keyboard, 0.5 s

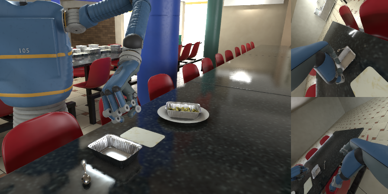R -648 212 768, 88 48 5, -3 16 -99, 154, tips 26 -17 196, 37 167 199, 7 168 200, -22 168 194. L -70 347 771, 33 92 -23, 64 -4 77, 11, tips 30 -48 176, 32 -98 178, 11 -70 120, -18 -65 106. Camera 1228, 0 31 95, 100 0 0

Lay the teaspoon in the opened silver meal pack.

L> a69 f2 s80 i3 e8 j6 x4 thumb 0 -3 0 index 0 1 0 ring 0 0 -1
